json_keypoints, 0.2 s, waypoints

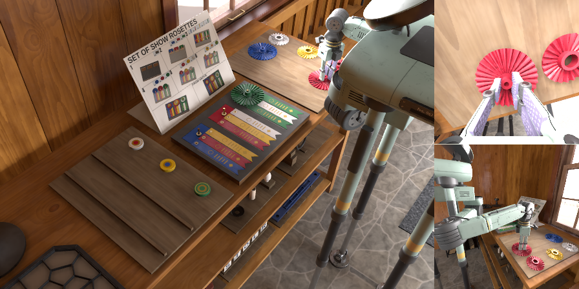R 457 -309 36, 0 0 -100, -35 -94 0, 20. Base. Camera -144 1063 1132, 45 -53 -72, -76 -65 0
{"arm": {"points": [456.8, -309.5, 155.7, 463.7, -290.7, 35.8, 449.9, -328.0, 35.7]}, "base": [0.0, 0.0, 0.000]}

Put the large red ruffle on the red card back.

{"arm": {"points": [457.6, -307.4, 185.7, 463.8, -290.8, 65.8, 451.5, -323.8, 65.7]}, "base": [0.0, 0.1, 0.000]}
